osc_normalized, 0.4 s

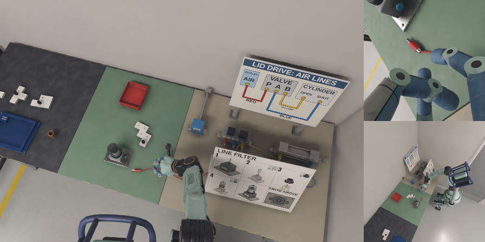R 405 290 86, 2 74 -67, 7 -67 -74, 26, tips 0 29 102, 15 8 146, -15 9 146. Base. Camera 134 66 1408, 37 11 -92, 28 -96 0

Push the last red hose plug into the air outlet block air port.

[-0.156, 0.069, -0.112, 0.013, 0.088, 0.166, 0.63, 0.000, 0.000, 0.000, 0.000, 0.000, 0.000, 0.000, 0.000, 0.000, 0.000, 0.000, 0.000]
